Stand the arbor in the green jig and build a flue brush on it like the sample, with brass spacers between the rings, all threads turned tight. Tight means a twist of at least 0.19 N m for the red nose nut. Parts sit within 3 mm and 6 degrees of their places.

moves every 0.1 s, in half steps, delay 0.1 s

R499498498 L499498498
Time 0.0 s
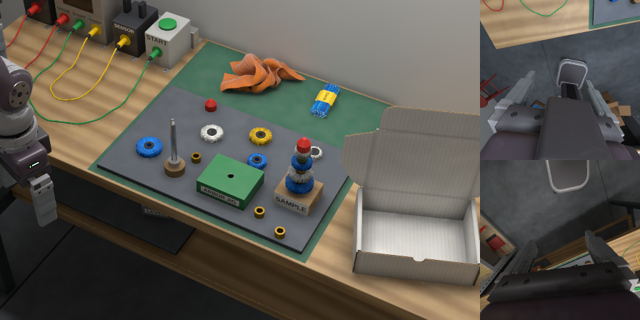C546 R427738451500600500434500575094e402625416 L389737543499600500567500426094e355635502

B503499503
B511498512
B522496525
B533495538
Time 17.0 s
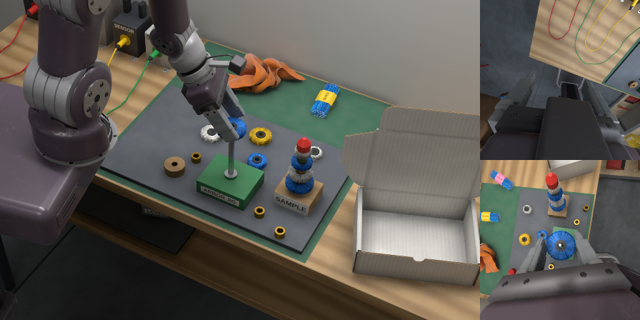C546 R507766525549587492483500401056e469649515 L367737600500600499596500472094e359635547

R501514504
R501522504
R500528500
R499536498
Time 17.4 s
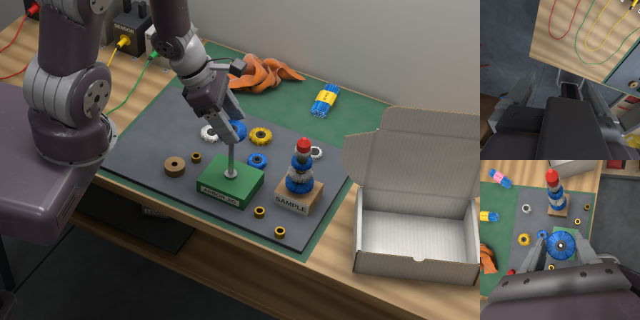C546 R507769526549587491483500402056e470652517 L367737600500600499596500472094e359635547

R499546496
R499562498e518558528
R497576499
R497576499
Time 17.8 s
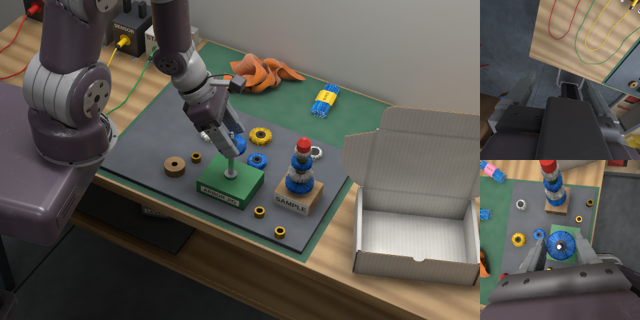C546 R507780526549587491483500402056e472662521 L367737600500600499596500472094e359635547

R497564499
R499548496
R497530497
R497514499
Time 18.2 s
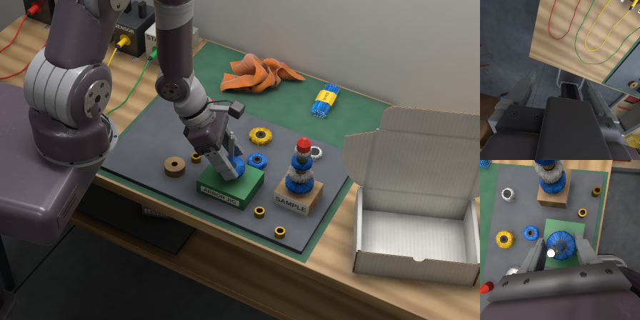C546 R507794526549587491483500402056e475675525 L367737600500600499596500472094e359635547

hold
hold
hold
R499500498500500500512
hold
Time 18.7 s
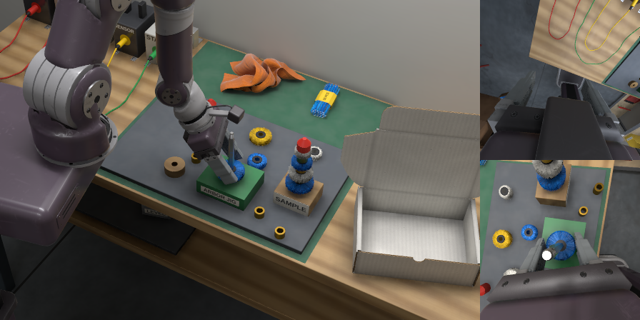C546 R507796526549587492483500401056e475677526 L367737600500600499596500472094e359635547

hold
hold
R499486498
R499464498
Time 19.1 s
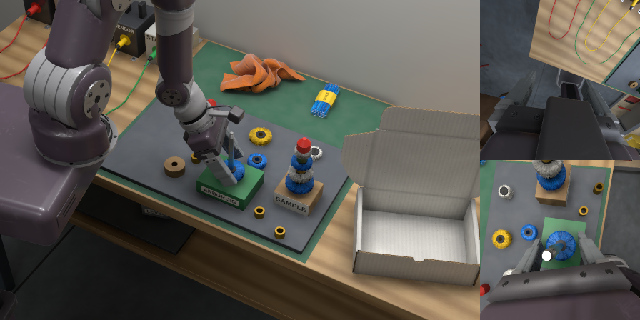C546 R507796526549587492483500401068e475677526 L367737600500600499596500472094e359635547

R501440496500506500500
R506420487500512500500
R517412475500518500500
R528418458498524501500
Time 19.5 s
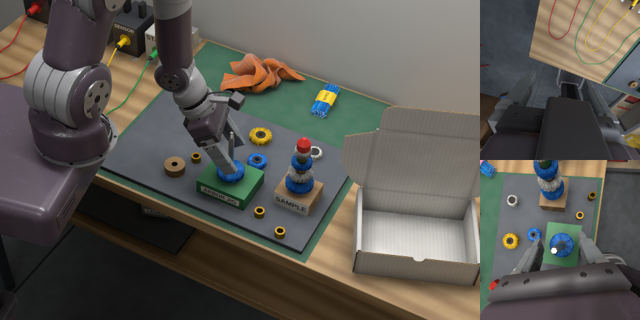C546 R508785525549587490479501402068e473666523 L367737600500600499596500472094e359635547

R540440444498528501500
R550466432500530500500
R556496423497532499500
R557522421497534499500
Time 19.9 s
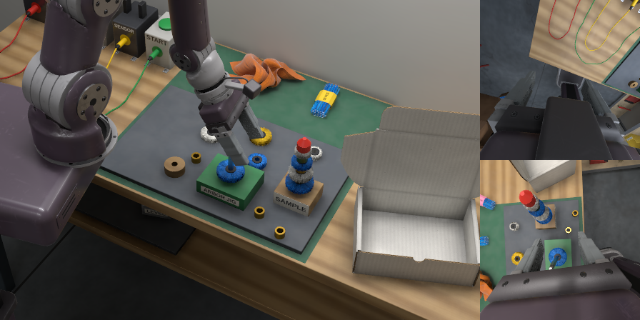C546 R516772514545587481461501408068e478654514 L367737600500600499596500472094e359635547

R552544425499534498500
R546562433499534498500
R535574448499528498500
R523580462499524498500
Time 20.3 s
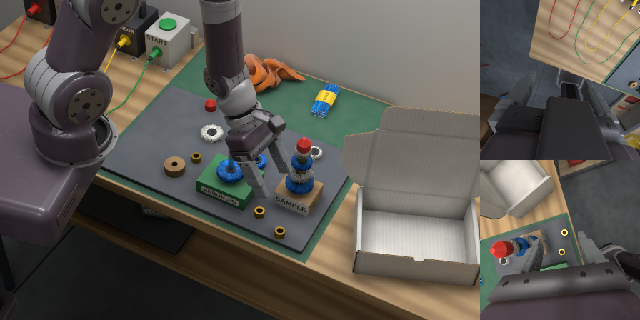C546 R527781499539587470440500420068e491663508 L367737600500600499596500472094e359635547

R512574475500518500500
R505556485500510500500
R500534494
R497512499499502498500
